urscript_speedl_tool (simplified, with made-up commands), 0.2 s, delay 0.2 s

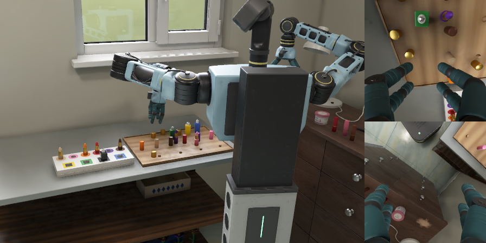R 459 431 1686, 0 100 0, -88 0 48, 112, tips 19 -66 131, 19 66 131, -19 66 131, -19 -66 131. L -105 647 1688, -13 99 -4, 25 -1 -97, 38, tips 19 27 131, 19 -27 131, -19 -28 131, -19 28 131. Base. Camera 1552, 1 36 93, 100 -3 0

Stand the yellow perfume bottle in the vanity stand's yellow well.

right: speedl(in_tool([0.000, 0.000, 0.000, 0.00, 0.00, 0.00]), a=5)
right: rq_move(0)
right: set_thumb([0.000, 0.000, 0.000])
right: set_index([0.000, 0.000, 0.000])
right: set_middle([0.000, 0.000, 0.000])
right: set_ring([0.000, 0.000, 0.000])
left: speedl(in_tool([0.206, -0.099, -0.014, 0.05, -0.06, 0.18]), a=5)
left: rq_move(168)
left: set_thumb([0.000, 0.000, 0.000])
left: set_index([0.000, 0.000, 0.000])
left: set_middle([0.000, 0.000, 0.000])
left: set_ring([0.000, 0.000, 0.000])
set_base([0.000, 0.000, 0.00])
